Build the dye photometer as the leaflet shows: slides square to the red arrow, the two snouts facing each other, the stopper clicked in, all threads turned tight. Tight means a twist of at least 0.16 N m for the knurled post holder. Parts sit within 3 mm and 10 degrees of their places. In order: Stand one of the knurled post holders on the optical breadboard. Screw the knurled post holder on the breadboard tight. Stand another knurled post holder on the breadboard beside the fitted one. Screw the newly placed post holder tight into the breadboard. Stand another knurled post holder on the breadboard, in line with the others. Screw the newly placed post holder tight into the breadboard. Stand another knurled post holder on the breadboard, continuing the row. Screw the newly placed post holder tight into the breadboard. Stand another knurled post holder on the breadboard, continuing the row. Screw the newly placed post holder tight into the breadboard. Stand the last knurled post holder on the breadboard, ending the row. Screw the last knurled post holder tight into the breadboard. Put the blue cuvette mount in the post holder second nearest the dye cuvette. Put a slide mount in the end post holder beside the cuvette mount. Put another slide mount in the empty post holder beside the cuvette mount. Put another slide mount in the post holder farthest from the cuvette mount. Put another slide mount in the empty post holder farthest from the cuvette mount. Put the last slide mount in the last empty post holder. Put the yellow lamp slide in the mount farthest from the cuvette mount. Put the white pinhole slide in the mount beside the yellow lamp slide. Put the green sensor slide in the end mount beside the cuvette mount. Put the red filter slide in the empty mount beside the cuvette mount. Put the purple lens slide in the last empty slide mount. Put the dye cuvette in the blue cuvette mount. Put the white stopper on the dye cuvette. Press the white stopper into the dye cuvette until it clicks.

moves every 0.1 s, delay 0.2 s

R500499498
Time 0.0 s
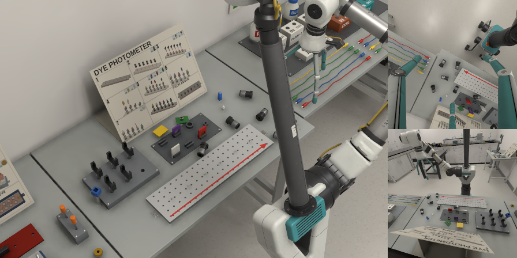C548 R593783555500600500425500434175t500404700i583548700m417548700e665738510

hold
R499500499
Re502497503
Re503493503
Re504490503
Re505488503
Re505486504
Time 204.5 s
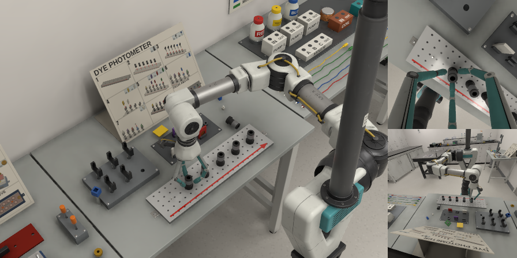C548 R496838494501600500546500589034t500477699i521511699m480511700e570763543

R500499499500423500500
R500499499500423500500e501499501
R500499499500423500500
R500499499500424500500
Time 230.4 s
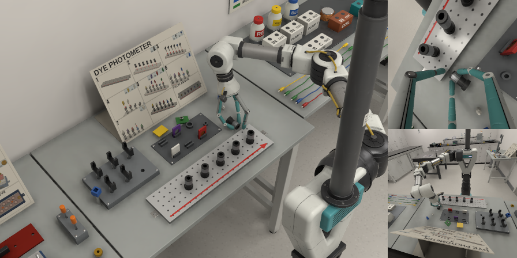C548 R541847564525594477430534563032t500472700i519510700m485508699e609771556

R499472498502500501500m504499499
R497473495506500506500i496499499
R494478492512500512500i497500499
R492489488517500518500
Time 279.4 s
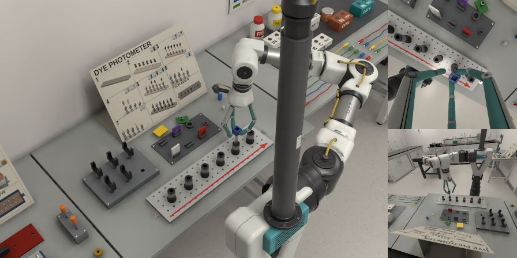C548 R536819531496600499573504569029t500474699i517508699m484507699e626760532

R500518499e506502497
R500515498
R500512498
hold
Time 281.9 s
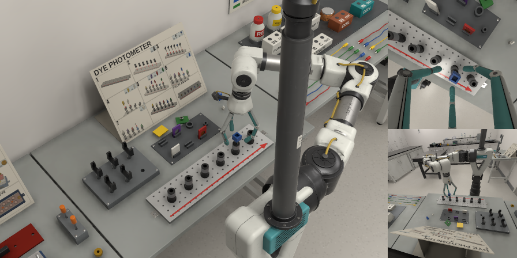C548 R536826531496600499573504568064t500462699i533519700m467519700e626761532

R447487487499541499500
R436493484499549499500e435493522
R431496483499553498500e430493520
R430497482499555499500e429492515
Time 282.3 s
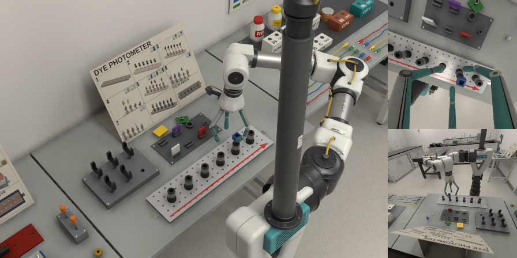C548 R524822528496600499591504542064t500462699i533519700m467519700e611759538

R430498482499556499500e428492510
R430498482499556499500
R430497482499555499500
R431498482500555500500
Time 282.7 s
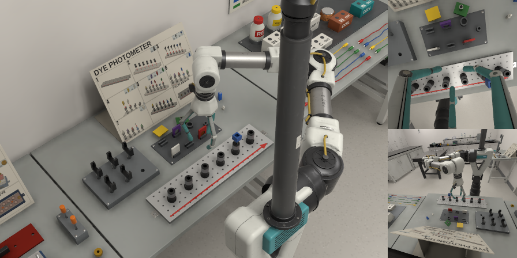C548 R502821523498600499599502484064t500462699i533519700m467519700e587756542

R431498482500555500500
R431498482500556500500
R431497482500556499500
R430498482500556499500
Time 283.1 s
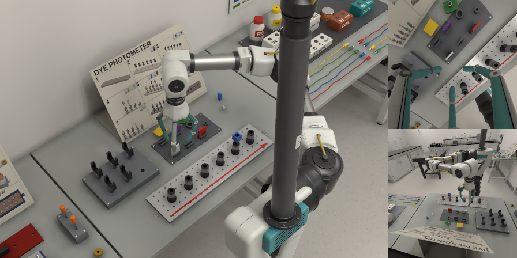C548 R480821518498600499573501431064t500462699i533519700m467519700e565755540

R430498482500555499500
R430498482501555500500
R431498482501555500500
R431498482501555500500
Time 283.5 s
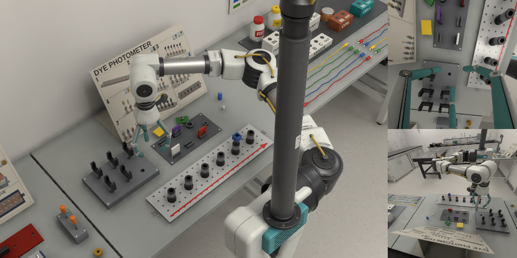C548 R458821513500600499520499402064t500462699i533519700m467519700e542754532

R431498482501555500500
R431498482501555500500
R435498483501553500500
R453498486501539501500
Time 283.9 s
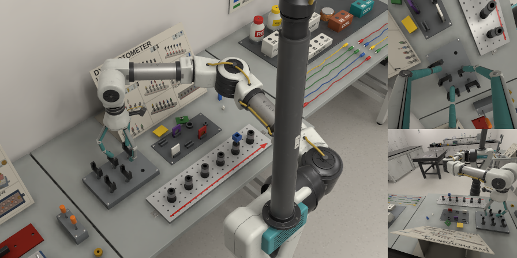C548 R437820508501600499461500408064t500462699i533519700m467519700e522753519

R473498492
hold
hold
hold
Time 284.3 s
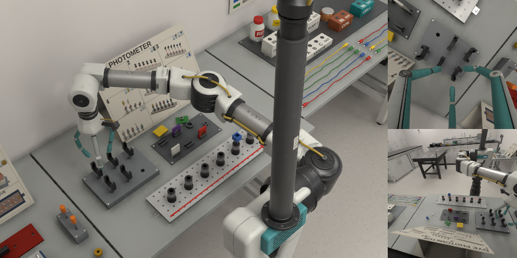C548 R422820504501600500428500431064t500462699i533519700m467519700e511753509

hold
R501509499500500500500
R501518499500501500500
R501525500
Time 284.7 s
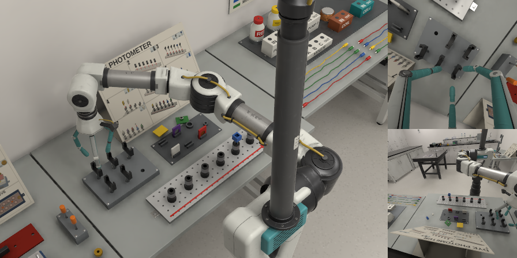C548 R422820504500600500427500431064t500462699i533519700m467519700e511753509

R500524500
R500521499
R501518498
R500512498
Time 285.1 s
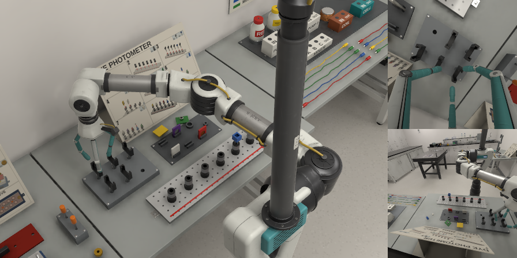C548 R422827505500600500427500432064t500462699i533519700m467519700e512757510

hold
R500502499
hold
hold
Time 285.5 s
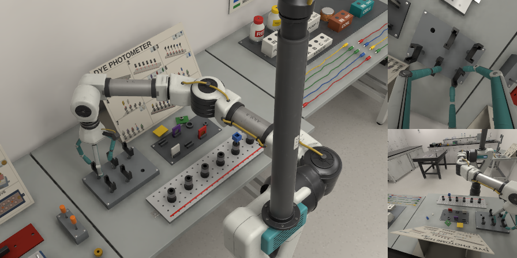C548 R422831504500600500427500432064t500462699i533519700m467519700e512759510

hold
hold
hold
R501499498
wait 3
Ri493496500m507496500
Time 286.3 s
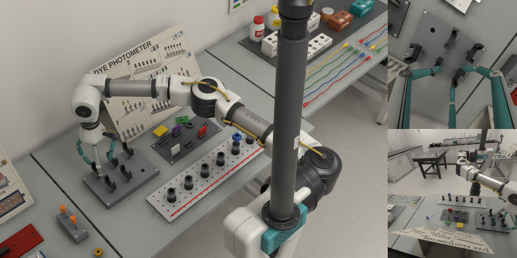C548 R422831504500600500427500432064t500462699i533519700m467519700e512759510

hold
Ri493496500m507496500
Ri492497499m508496499
Rm508497499
Ri492498499
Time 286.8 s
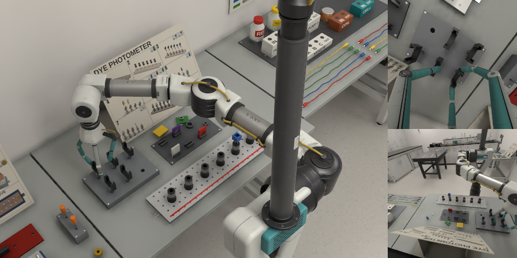C548 R422831504500600500427500432057t500462699i529515700m471515700e512759510

Rm508499499
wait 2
R500485499
R500470499
R500453499
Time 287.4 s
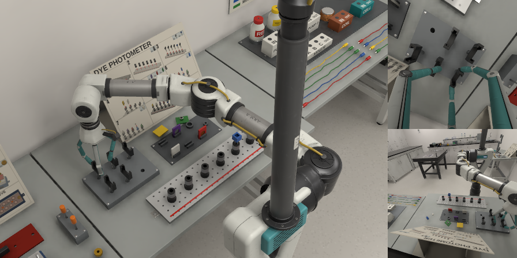C548 R422831504500600500427500432056t500462699i529515700m472514700e512759510

R501442498
R503435498
R507433500
R524444506
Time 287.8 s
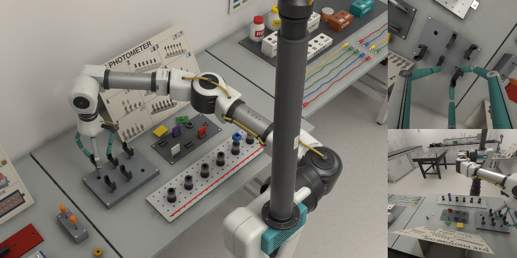C548 R422818505500600500427499432056t500462699i529515700m472514700e512750509

R543460512
R559478518
R567489521e559493546
R571496521500500499500
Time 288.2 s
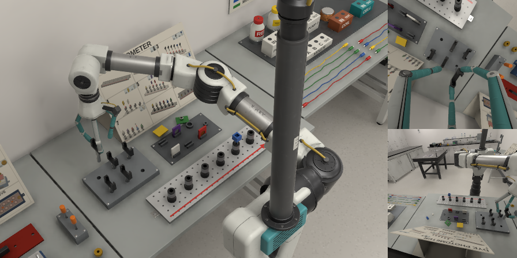C548 R430801507499600500427500432056t500462699i529515700m472514700e521743517

R571498521
R571498520
R571498520
R571499520
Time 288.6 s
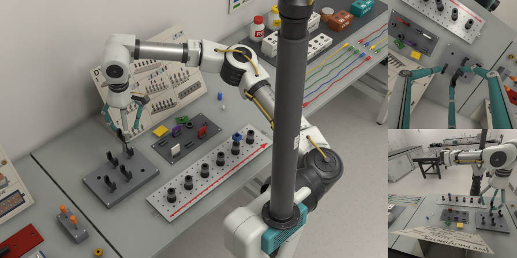C548 R452800515499600500427500432056t500462699i529515700m472514700e542742530

R571499520
R571499521
R571499521
R571499521
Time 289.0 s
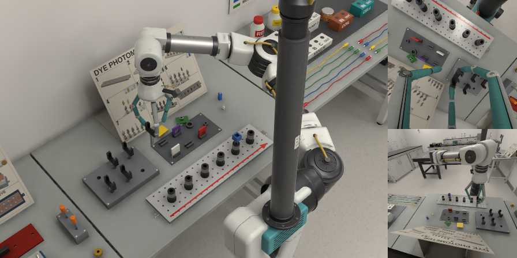C548 R474800522499600500427500432056t500462699i529515700m472514700e564743538

R571499520
R571498520
R571498520
R571498521e570507492
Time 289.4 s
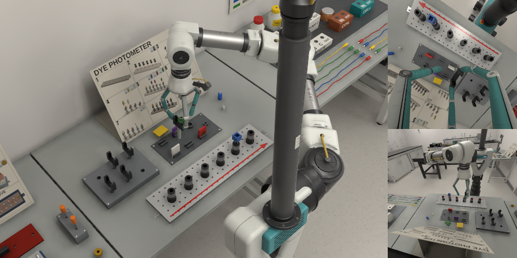C548 R497800529499600500427500432056t500462699i529515700m472514700e586746540

R571499521
R570499520
R570499520
R570498520
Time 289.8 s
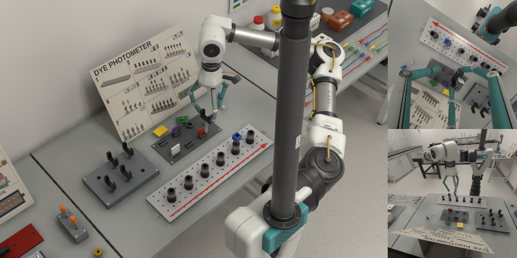C548 R519800536499600500427500432056t500462699i529515700m472514700e608749537

R570499520
R565505519
R557513516
R540525511501501499500
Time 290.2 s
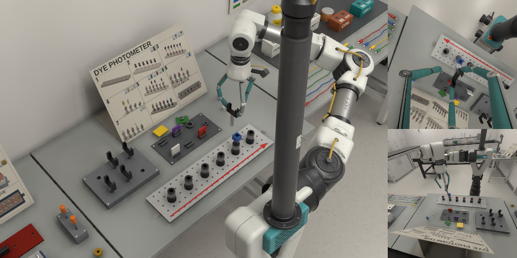C548 R541800543499600500427500432056t500462699i529515700m472514700e628754530

R522532505
R509527501
hold
hold
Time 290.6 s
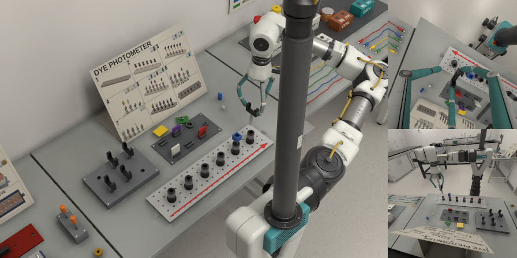C548 R554808547500600500426500433056t500462699i529515700m472514700e637758525

hold
hold
hold
hold
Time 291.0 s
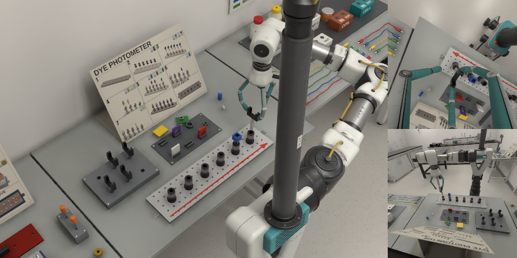C548 R554811547500600501426501433056t500462699i529515700m472514700e637758525

hold
R499498499
hold
hold
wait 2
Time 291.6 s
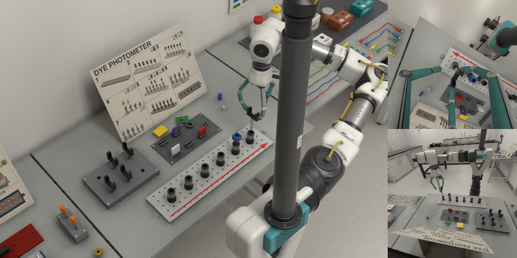C548 R554811548500600501426501433056t500462699i529515700m472514700e637758525

R499502498500499500500
R499506497501499499500
R499510497
R499511497502499499500
R499510497
R499508498
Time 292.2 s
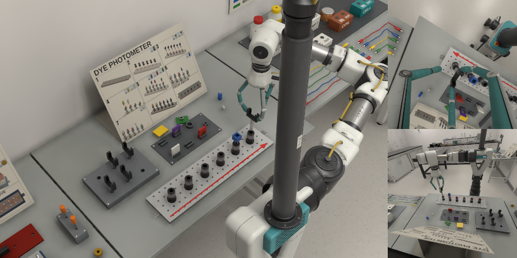C548 R554813547501600501427502432056t500462699i529515700m472514700e637759525

R499507498
R500506499
R500504498
hold
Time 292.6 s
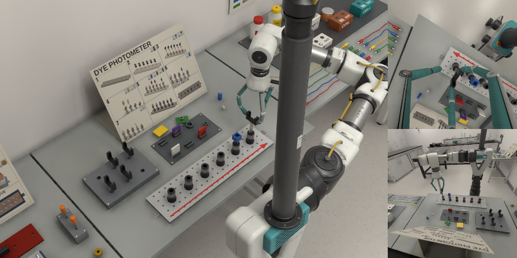C548 R553816547501600502427503432056t500462699i529515700m472514700e637759525

hold
hold
R500505499
R500511499
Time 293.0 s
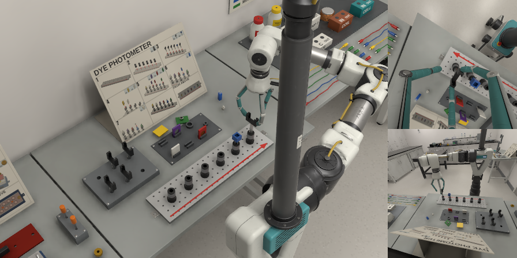C548 R553817547501600503427503432056t500462699i529515700m472514700e638760525

R500517499
R500518499
R500515499
R500511498
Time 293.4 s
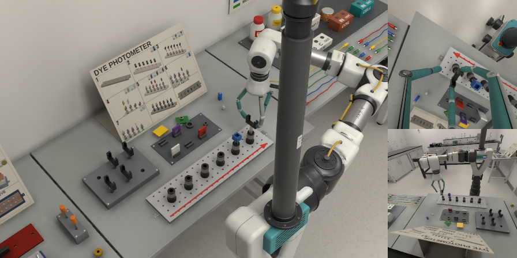C548 R553822547501600502427503432056t500462699i529515700m472514700e638761525

R499507498
hold
hold
hold
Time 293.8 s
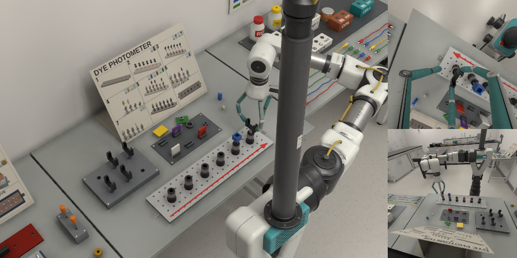C548 R553825547501600502427503432055t500462699i529515700m472514700e638761524

Ri494499499m506499499
Ri498500500m502500500
Rt500499500i500501500m499500500
Rt500498500i501501500m499501500
Rt500497500i502501500m498501500
Rt500497500i502501500m498502500
Rt500496500i504503500m495503500
Rt500499500i505504499m495505499
Rt500501500i503504499
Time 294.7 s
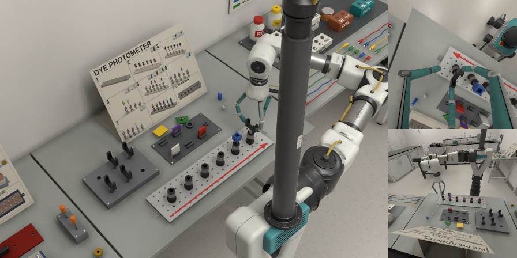C548 R553825547501600502427503432062t500458699i532516700m469516700e638761524

Rt500503500
Ri500501500
hold
R500496499
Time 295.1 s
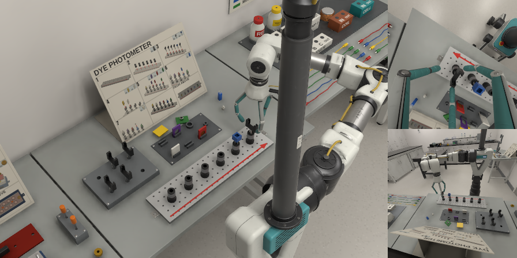C548 R553825547501600502427503432069t500459699i535520699m464520699e638761524

R500482499
R496469498500497500500e496491503
R478467493500483499500m501500500
R457476489500467499500
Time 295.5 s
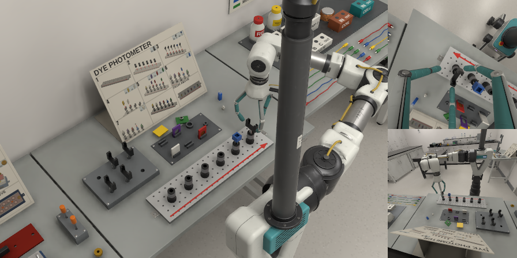C548 R553821547501600502427502431069t500460699i535520699m464520699e638760525

R440488485499453499500
R431496483499447499500
R429500482499444499500
R428501481499443499500e436494524
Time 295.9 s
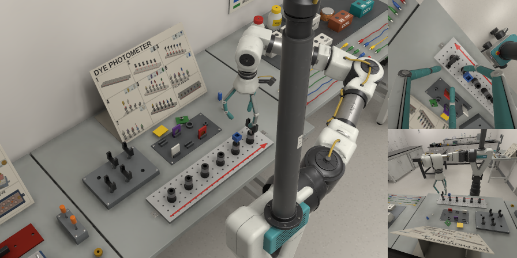C548 R538816544502600502462503408068t500460699i535520699m465520699e624757532

R428502482499443500500e434492519
R428502482499443500500
R428501482499443500500
R428502481499443500500
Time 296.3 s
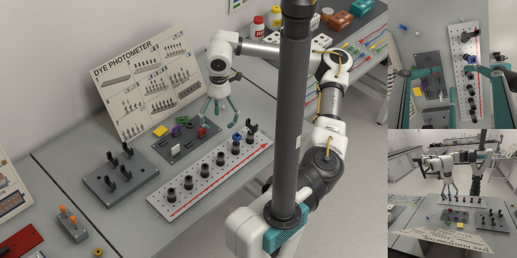C548 R515817539502600502523501403068t500460699i535520699m465520699e602754540

R427503482499443500500
R427503482499443501500
R428502482499443501500
R429502482499443501500
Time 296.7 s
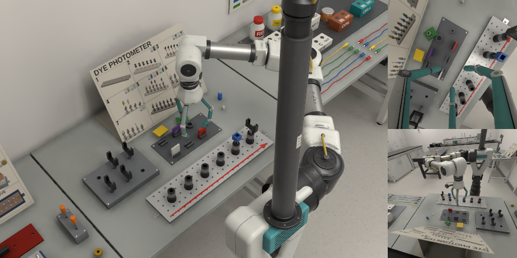C548 R492818533502600501575499434068t500460699i535520699m465520699e579754541

R428502482499443501500
R428502482499443501500
R428502481499443501500
R428502481500443501500
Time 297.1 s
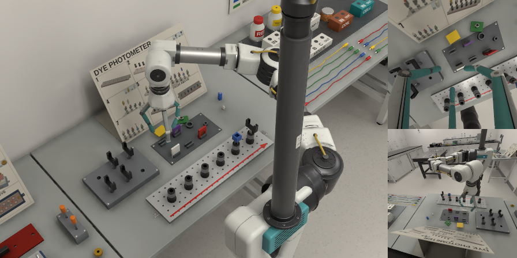C548 R470819528501600500600499490068t500460699i535520699m465520699e557755538

R428502481500443502500
R432502482500446502500
R451501487500460502500
R472500492
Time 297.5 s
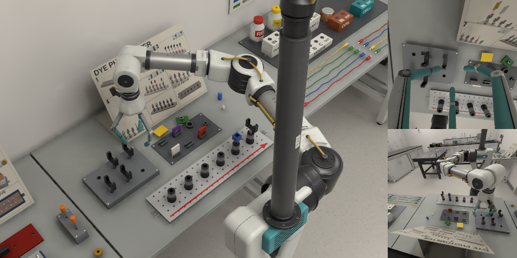C548 R447820522501600500587499550068t500460699i535520699m465520699e535755529

hold
hold
hold
hold
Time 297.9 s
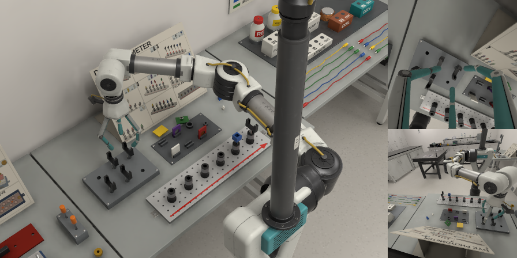C548 R440820521500600500575500566068t500460699i535520699m465520699e529755525

R500509499500499500500t500502500i498499500m502499500
R500518499500498500500t500505499i494497499m506497499
R500524499t500502500i498499500m501499500
R500523499500498500500
